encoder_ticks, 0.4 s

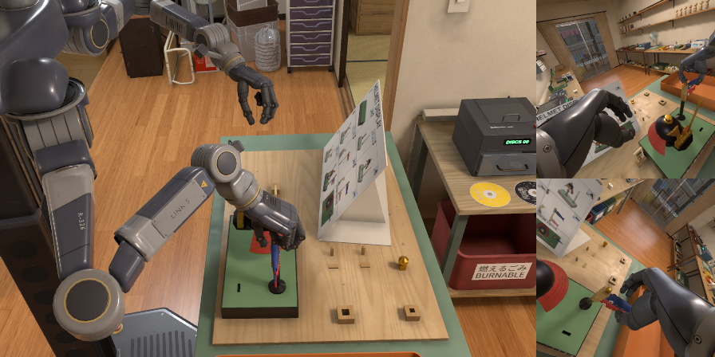R joints 76 61 -91 119 38 -82 51, 436 -274 250, -7 2 -100, 98 -21 -7, 32, tips 15 23 124, 24 70 125, 7 70 125, -10 40 66, -21 40 59. L joints 60 86 -101 111 88 -24 24, 464 64 330, -3 -49 -87, -83 49 -25, 19, tips 15 -30 125, 24 -63 125, 6 -63 126, -10 -40 66, -21 -39 60. Torso joints 716. Base. Camera 310 -951 975, 13 77 -63, 98 -19 -3
2917,2740,1008,3403,2477,1119,2631,32,15,23,124,24,70,125,7,70,125,-10,40,66,-21,40,59,2729,3026,899,3312,3047,1773,2316,19,15,-30,125,24,-63,125,6,-63,126,-10,-40,66,-21,-39,60,716,0,0,2048

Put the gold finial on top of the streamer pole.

2798,2842,1160,3303,2607,1074,2606,36,15,21,124,24,72,125,7,72,125,-10,40,65,-21,40,59,2728,3026,899,3310,3049,1772,2314,19,15,-29,125,24,-64,126,6,-63,126,-10,-40,66,-21,-39,60,716,0,0,2048
